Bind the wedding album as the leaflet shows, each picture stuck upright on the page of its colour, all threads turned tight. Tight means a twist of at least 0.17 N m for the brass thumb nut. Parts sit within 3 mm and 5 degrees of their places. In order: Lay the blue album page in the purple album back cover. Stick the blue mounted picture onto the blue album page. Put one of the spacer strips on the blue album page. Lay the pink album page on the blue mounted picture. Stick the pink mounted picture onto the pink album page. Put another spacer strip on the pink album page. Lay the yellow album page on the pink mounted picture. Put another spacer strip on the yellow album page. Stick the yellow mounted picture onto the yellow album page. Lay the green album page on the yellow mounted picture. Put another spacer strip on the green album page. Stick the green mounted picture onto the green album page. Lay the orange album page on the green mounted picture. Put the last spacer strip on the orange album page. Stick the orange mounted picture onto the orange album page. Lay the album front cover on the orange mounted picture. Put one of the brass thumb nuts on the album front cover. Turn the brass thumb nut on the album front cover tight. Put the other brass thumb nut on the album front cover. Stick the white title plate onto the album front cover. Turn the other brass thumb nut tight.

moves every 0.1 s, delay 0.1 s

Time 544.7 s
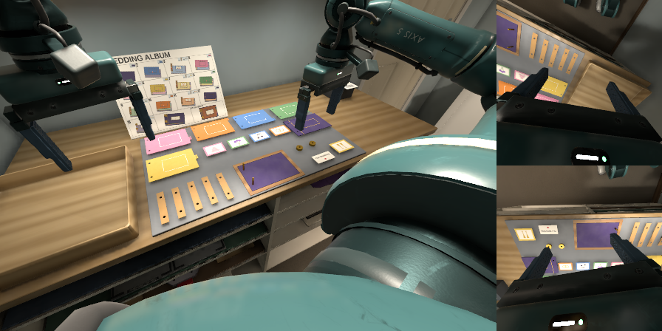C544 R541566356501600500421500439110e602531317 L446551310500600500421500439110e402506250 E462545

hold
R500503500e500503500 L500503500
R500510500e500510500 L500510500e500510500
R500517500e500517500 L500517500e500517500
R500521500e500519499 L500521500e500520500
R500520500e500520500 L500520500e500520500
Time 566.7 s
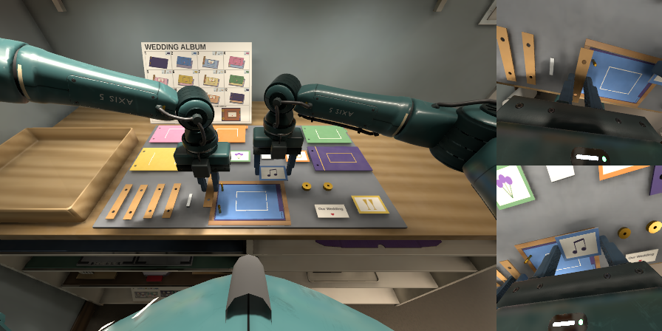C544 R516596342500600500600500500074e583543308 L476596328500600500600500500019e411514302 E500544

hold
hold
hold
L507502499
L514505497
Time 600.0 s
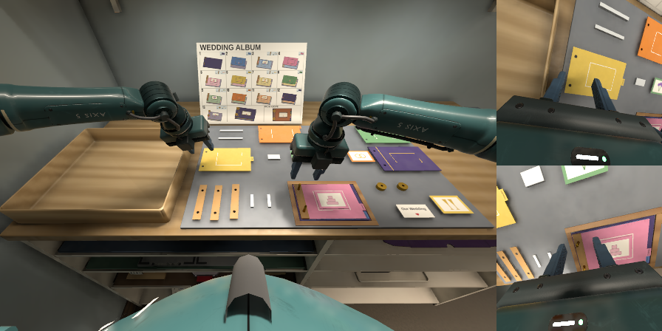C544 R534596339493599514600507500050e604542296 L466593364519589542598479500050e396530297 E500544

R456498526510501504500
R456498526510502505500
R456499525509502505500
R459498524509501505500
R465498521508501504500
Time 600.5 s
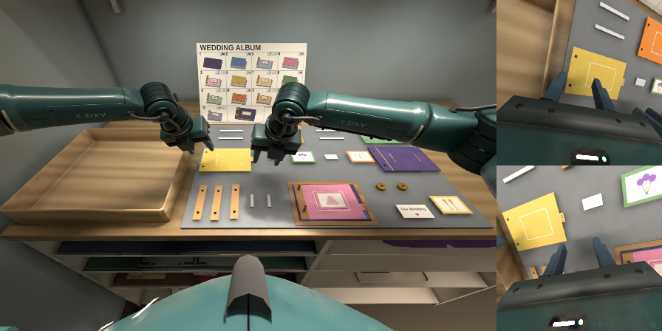C544 R509595353486594532599515499050e586543307 L466593364519589542598479500050e396530297 E500544

R472498517507501503500
R481499512505501502500
R489500507503500502500
R495500503502500501500
hold
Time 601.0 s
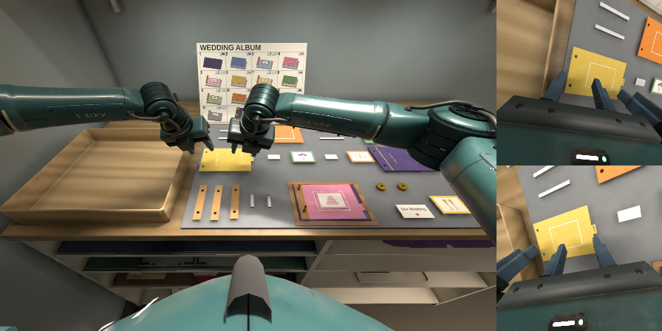C544 R495594361481589542598521500050e575544310 L466593364519589542598479500050e396530297 E500544

hold
hold
hold
hold
R501508501 L502508502
R503517502 L504517503
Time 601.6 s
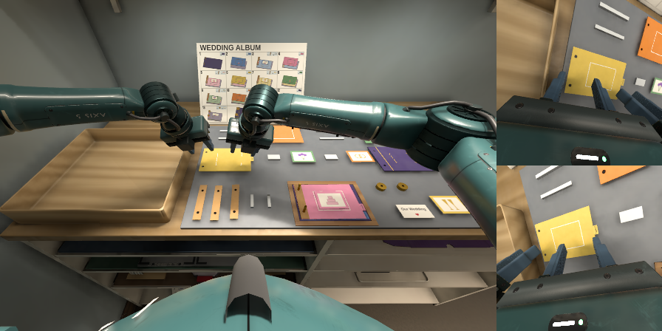C544 R495595362481589543598521500050e575544310 L466593364519588543598479500050e396530297 E500544

R503521503500499500500 L504521503
R503520502 L503520502
R501517501 L503516501
R499511500 L503511500
R496505500 L503505500
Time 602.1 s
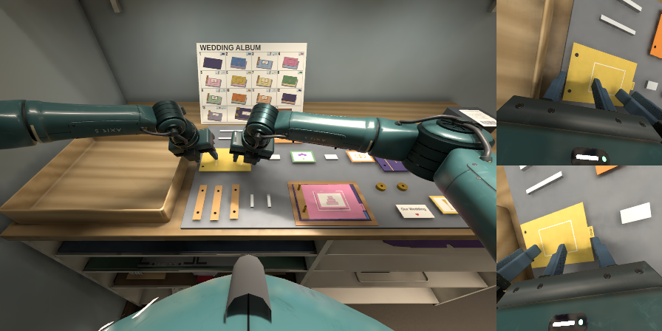C544 R496605363481589542598521501050e576550310 L468603366519589542598479500050e399534300 E500544

R495501500 L504502500
R495500500 L505500500
R495499500 L505499500
R495492499 L506492500
R496484498 L507484499e502489500
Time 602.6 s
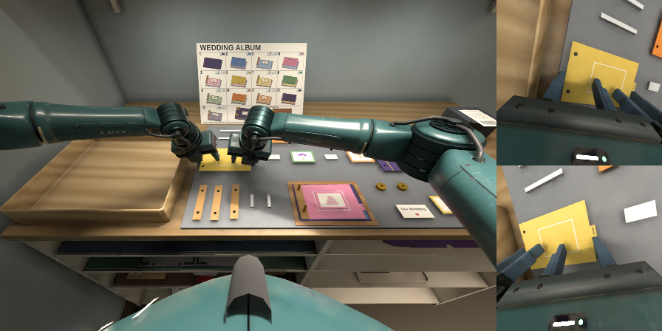C544 R495605363482589542598520500051e574550310 L469604366518589542598480501051e400535301 E500544

R502474495e507485500 L513474495
R511470491e517483497 L521470491
R526479484e532488491 L536479485
R538492478 L548492479
R543499476 L554498476
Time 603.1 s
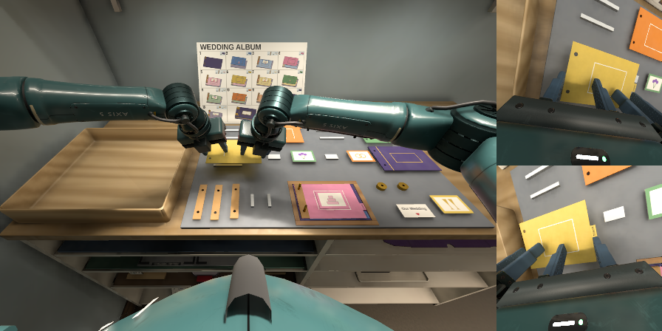C544 R505594358483589543598519500051e582543308 L479593361517589542598481501051e404528302 E500544

R544500476 L554499475
R544501475 L554500475e537496514
R544501475 L554500475
R544501475 L554500475
R543502475 L554500474
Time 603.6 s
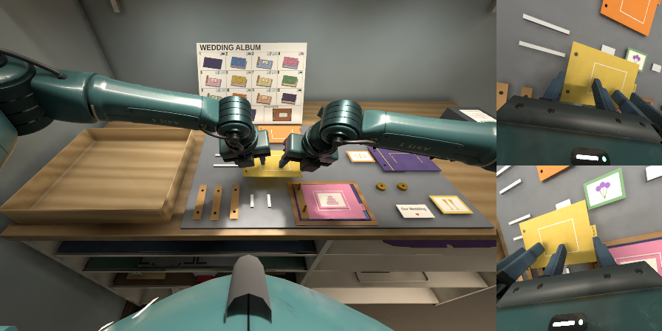C544 R532595345482589543598520500051e608543293 L505594348517589542598481501051e422526309 E500544

R544502475 L554500474
R544501475500498501500 L554500475e547501503
R543501475 L553500475e547501500
R541501476 L551500476e545502497
R534501479 L544500479
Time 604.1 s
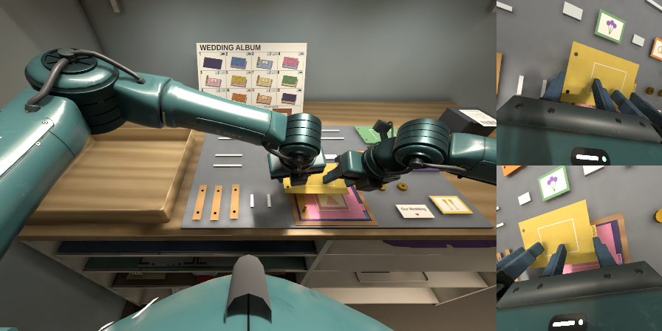C544 R558596331482589542598519500051e627543267 L532595335517589542598481501051e447527312 E500544

R526501484 L536499483
R516500489 L526499488
R508500493 L518499492
R501500496 L511500495
hold
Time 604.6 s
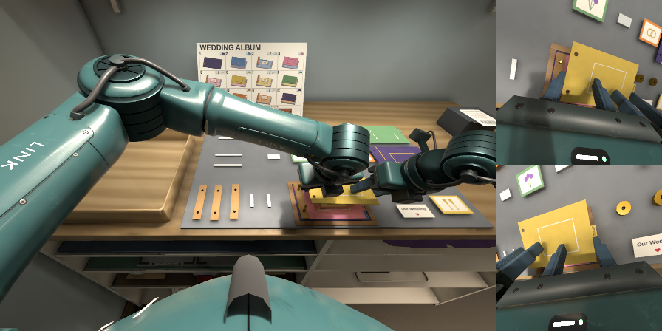C544 R571596325482589542598519500051e633542249 L545595328517589542598481501051e462528310 E500544

R495499499 L505499499
hold
hold
R488501496 L498501494500500497500
R482503492500498502500 L491502490500499497500
R480504491500497502500 L490503490500499498500
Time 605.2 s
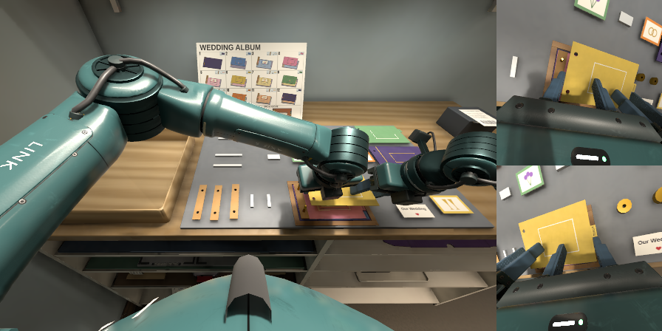C544 R569596324482589542598519500051e633542249 L543595327517589542598481502051e461529310 E500544

R483505493 L493504492
R488506495 L498505495
R492506498 L502505497
R494505499 L504505498
R495504499 L505504499
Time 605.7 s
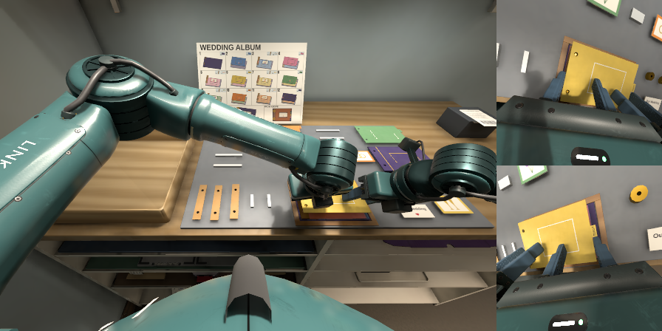C544 R565600322482589542598519502051e632543251 L539598324516589543598481503051e458529311 E500544

R495503499 L505502499
hold
hold
hold
R495504499 L505503499
R495508499 L504507499
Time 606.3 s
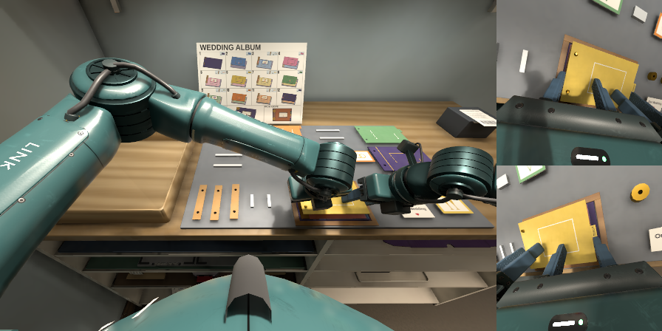C544 R565601322482589542598519502051e632543251 L539599324516589543598481503051e458530311 E500544

R498507499 L501506499
R502503499 L498502499
R505501499500499501500 L495500499
R506499500 L493499500
R504493500 L496494501
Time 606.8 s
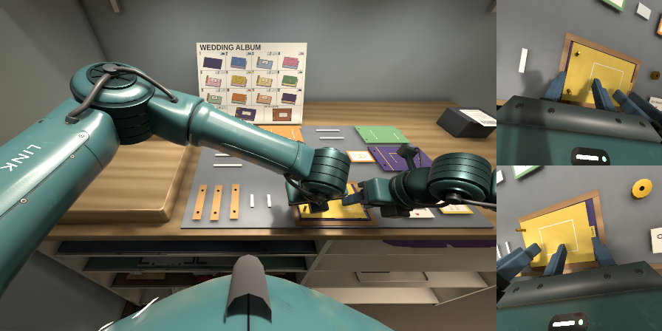C544 R566603321480589542598521503050e633543249 L538602324518589543598479502050e457531311 E500544

R504486500 L498487500
R513480501497500499500 L494480500499500501500
R525478501495500497500 L486477501496500502500
R538487501492500496500 L471487502492501504500e473489501
R549498501490500496536 L456499504488502505481
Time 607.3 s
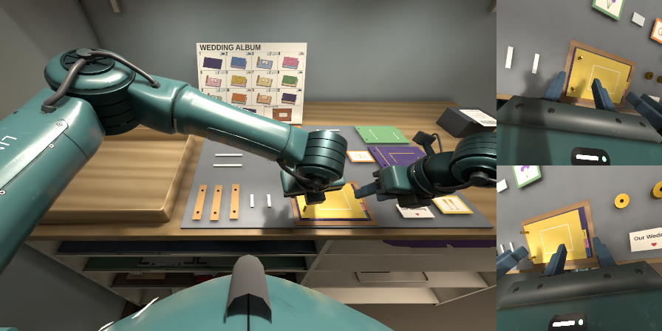C544 R573595322482591538598519502050e633541245 L534593324517590540598481503050e452527311 E500544

R554503502490499495500 L450505504486502506500
R554504501490499495500 L449505503485502507500
R554503501490500495500 L450505503486502507500
R554503502490500495500 L451504503486502506500
R553503501489500494500 L457503502488502505500
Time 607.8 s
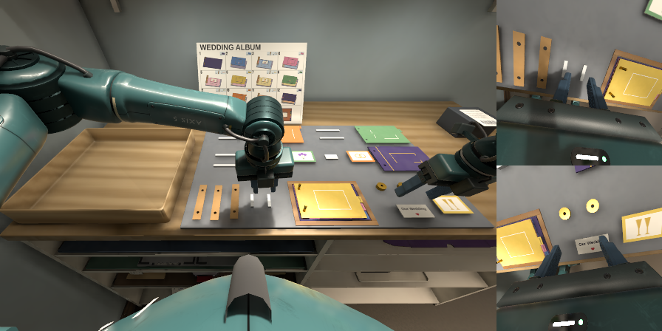C544 R602595323490597520599510500077e634540241 L507594326507598516600492502031e429527311 E500544

R552503501490500494500 L466503502491501505500
R546503502491500495500 L477502501494501504500
R538502502493500496500 L486501501496501502500
R525501501495499497500
R515501500497500498500e499497505 Le501500500
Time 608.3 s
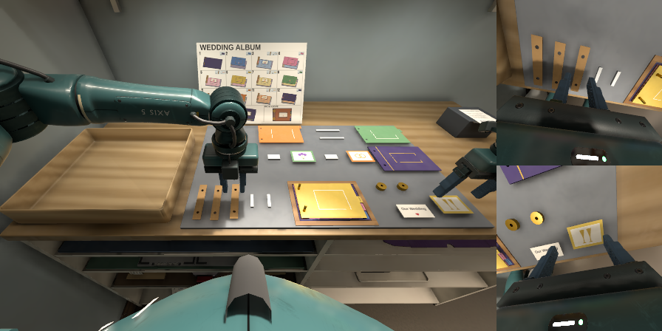C544 R628597323498600503600502500086e633541247 L491595327500600501600500500031e418529309 E500544

R507501500 L500500500
R502500501500500499500
R500500500
hold
hold
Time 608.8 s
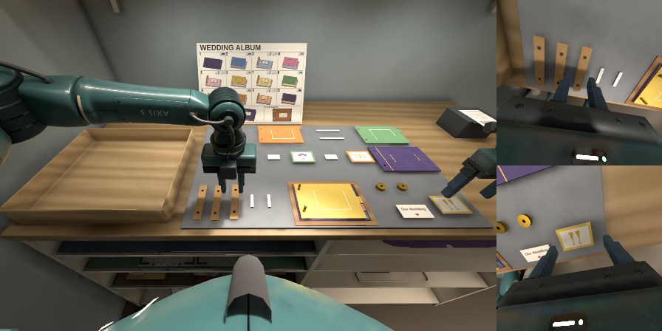C544 R632597323500600500600500500086e633541248 L490596327500600500600500500031e418529309 E500544

R498506500 L501506500
R496513501500499500500 L502513499
R495517501 L503518499
R496518500 L502518499
R498515500 L501515499
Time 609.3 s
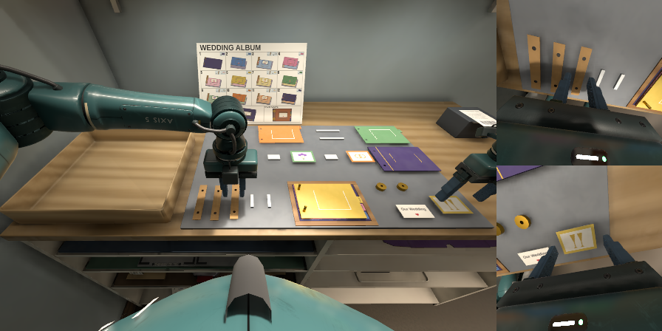C544 R631602324500600500600500501086e633541249 L491601327500600500600500500031e419532309 E500544

R499511500 L501511500
R499506500 L500506500
R500502500 L500502500
hold
R500500500500500500482 L500500500500500500482
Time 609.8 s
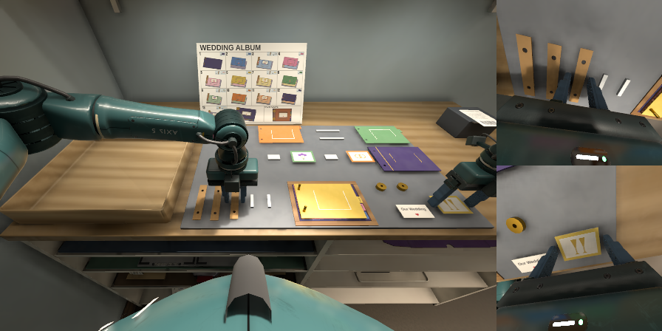C544 R630607323500600500600500501086e633542249 L491606327500600500600500500031e420535310 E500544

hold
hold
hold
hold
hold
R500494500 L500494500
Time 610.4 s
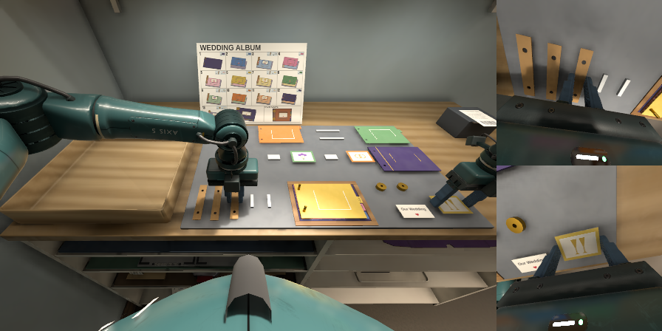C544 R630607323500600500600500501074e633542249 L491606327500600500600500500019e420535310 E500544

R499487500 L501486500e500490499
R493479500 L508477500e506485500
R485474501 L519474500
R471482502 L534482501
R458493502 L546494502
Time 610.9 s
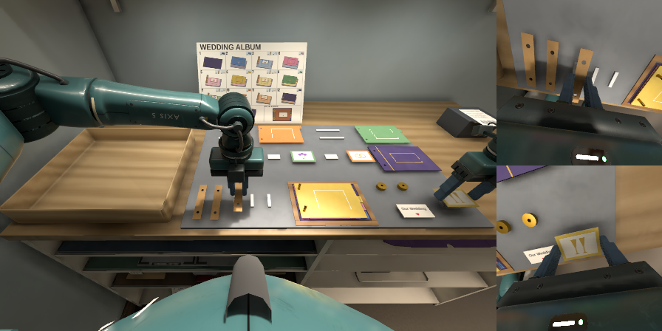C544 R627598324500600500600500501074e633541249 L496597327500600500600500500019e423529310 E500544

R452499503e498498512 L552500502500499500500
R451501503e497498516 L550501502
R450501502e496500519 L544501502
R450501502e494501521 L536502501
R451500503e492500524 L525501501
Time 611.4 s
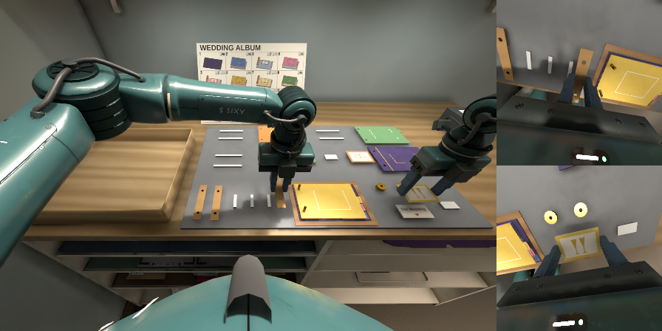C544 R601597325500600500600500501074e631541256 L521595328499600500600501501019e449530312 E500544

R453500503e491500525 L514500501
R460501502e491500523 L506500500
R468501502
R478500501
R487500500
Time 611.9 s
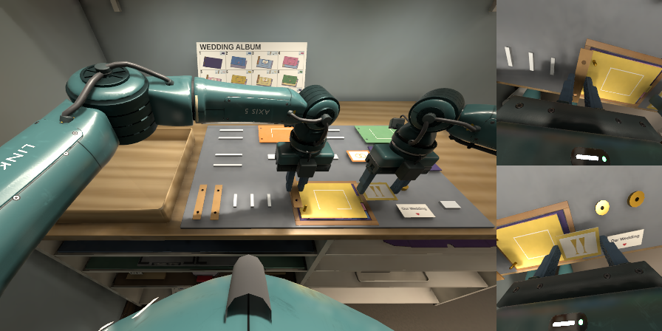C544 R578597326500600500600500501074e626540269 L529595328500600500600500500019e456531311 E500544

R494500500
hold
R500500500500501500500
hold
hold
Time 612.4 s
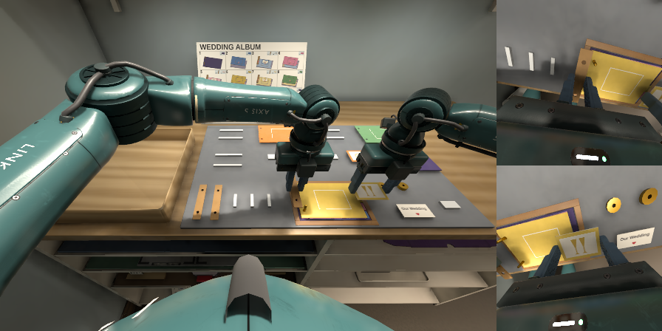C544 R574597326500600500600500500074e625541271 L529595328500600500600500500019e456531311 E500544

L507503499
L514505498
L515506498500501500500
L511506499
L506506499
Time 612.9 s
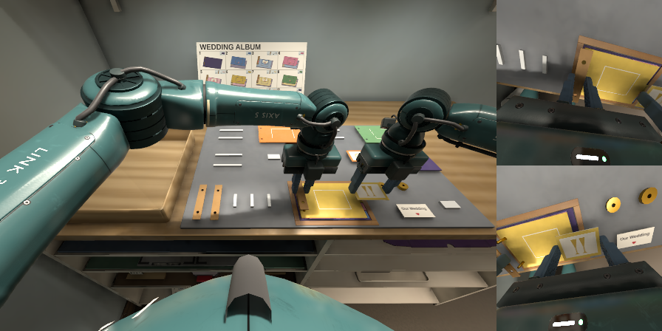C544 R574597326500600500600500500074e625541271 L533597327500600500600500500019e461533310 E500544

L502506499
L500506500
L499505500
hold
hold
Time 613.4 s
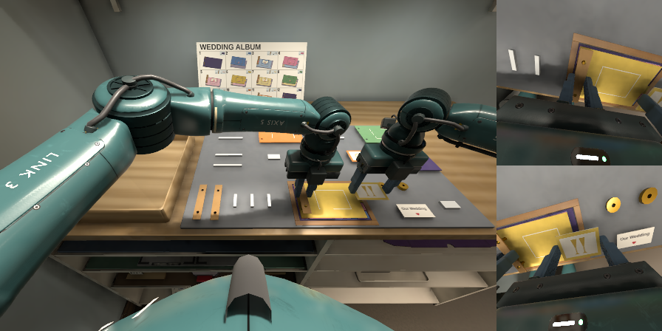C544 R574597326500600500600500500074e625541271 L535600327500600500600500500019e462535310 E500544

hold
L500504500
L500508500
L500508500
L500508500500500500510
hold
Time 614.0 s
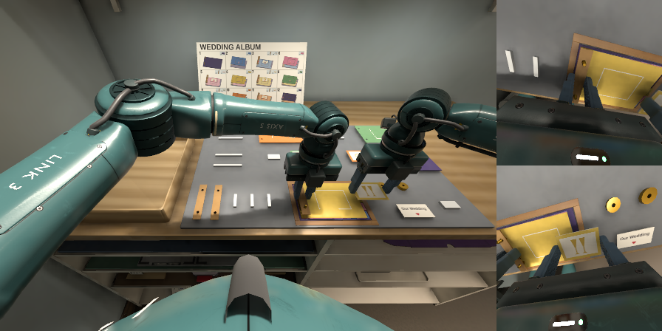C544 R574597326500600500600500500074e625541271 L535602327500600500600500500019e462536310 E500544

hold
hold
hold
hold
L500499501
L500493500
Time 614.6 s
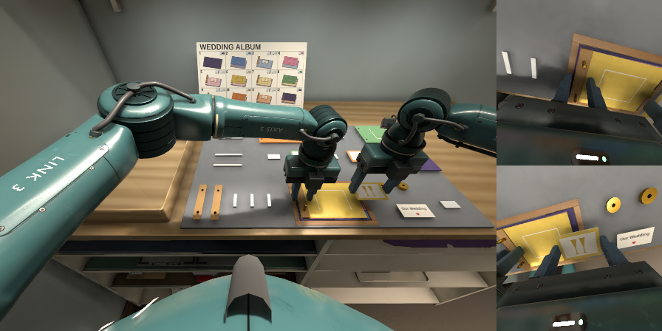C544 R574597326500600500600500500074e625541271 L535604327500600500600500500029e462536310 E500544

R499500500 L500486502
R494500500 L496479510503500499500
R487500500 L492478521505499499500
R476500500 L487485535508499498500
R468500500 L482494547511499496521
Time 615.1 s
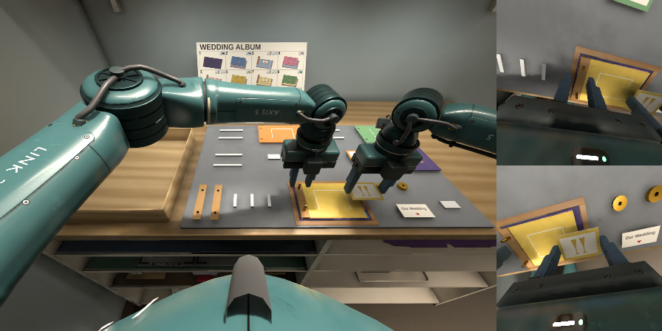C544 R570597326500600500600500500074e624541273 L533595333502600505600498500029e460532311 E500544

R467500501 L480499552512499496500
R470500500 L480500552513499496500
R479500500 L481499551513499496500
R487500500 L480498552513499496500
R494500500 L480498552513499496500
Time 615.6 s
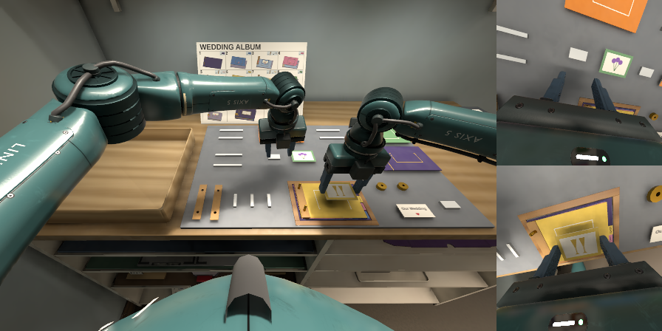C544 R555597326500600500600500500074e617541283 L522594362509595529599490501050e451531312 E500544

L480498552513499496500
L481498551513499496500
L481498549512498496500
L483498543511499496500
L487498535509499497500
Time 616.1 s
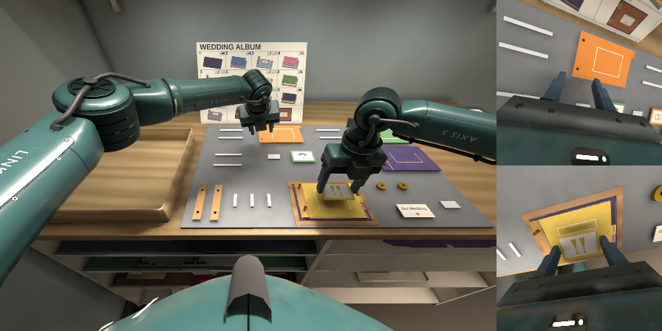C544 R554597326500600500600500500074e616541284 L511592390515585550598482501050e448536313 E500544

L491499524506499498500
L496499514504500499500
L498500506
hold
L500500500
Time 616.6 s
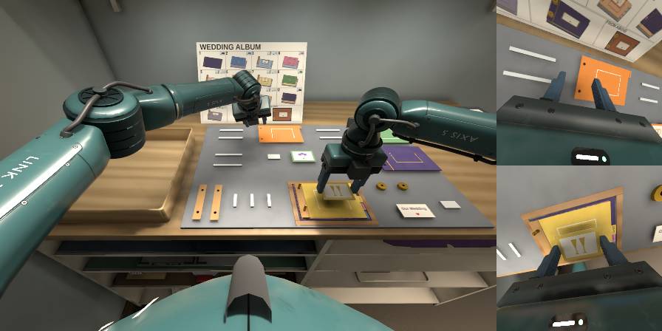C544 R554597326500600500600500500074e616541284 L508592400517580557598480499050e449539313 E500544

hold
R500501500
R500506500
R500511500500499500500
R500515501
R500516501
R500513500
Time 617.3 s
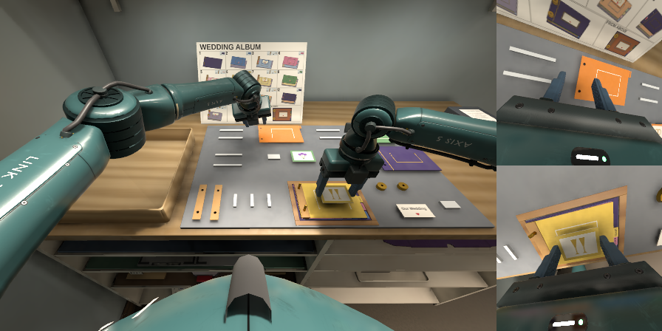C544 R554601327500600500600500501074e616543284 L508592400517580557598480499050e449539313 E500544

R500508500
R500505500
R500502500500500500510
R500501500500500500508
hold
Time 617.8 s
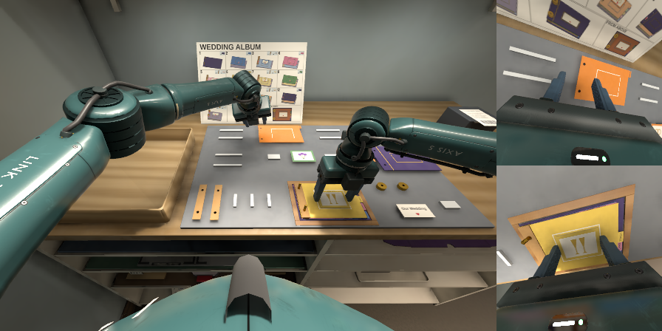C544 R554605327500600500600500501075e616545284 L508592400517580557598480499050e449539313 E500544

hold
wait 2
R500497500
R500494500500500500464
R500495500
R500497500
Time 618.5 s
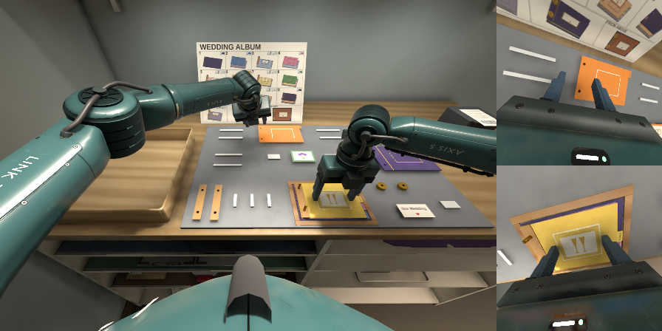C544 R554604327500600500600500501079e616545284 L508592400517580557598480499050e449539313 E500544

R500499500
hold
R500502500
R500504500e499498501
R500505500
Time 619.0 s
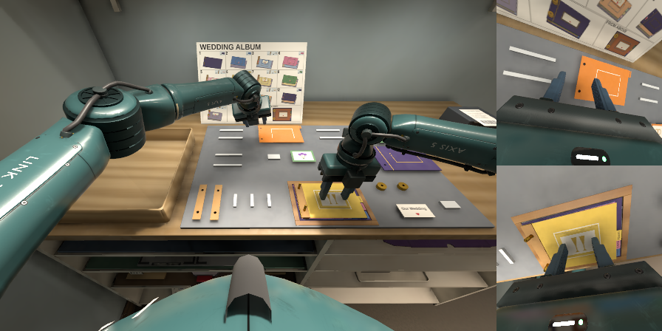C544 R554604327500600500600500501046e616544284 L508592400517580557598480499050e449539313 E500544

R500505500
R500505500
R500505500
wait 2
R500505500
hold
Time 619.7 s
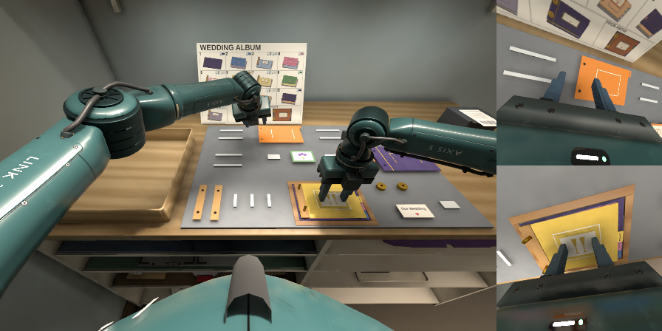C544 R554605327500600500600500501046e616544285 L508592400517580557598480499050e449539313 E500544

hold
R500499500
R500491502
R498480509502500501500
R495474519505500502500
R492481534508501503500
R489492547511502504504
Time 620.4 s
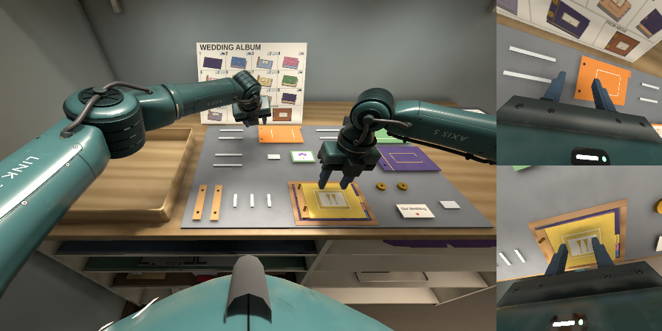C544 R553597333498600505600502501046e615542286 L508592400517580557598480499050e449539313 E500544

R487498552512502504500
R487499553513502504500
R488498553514502504500e483501515
R488498553514501504500e483502514
R488499553513501504500e482503514
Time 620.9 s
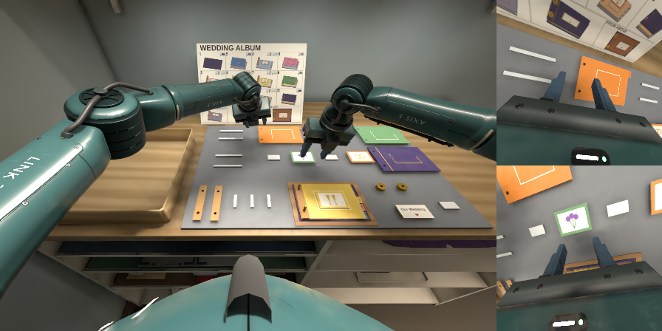C544 R546596362491596528600509498050e607544294 L508593400517580557598480500050e449540313 E500544

R488500553513502505500
R488497553514502505500
R488497551513502504500
R490499544511501503500
R492499536510501503500
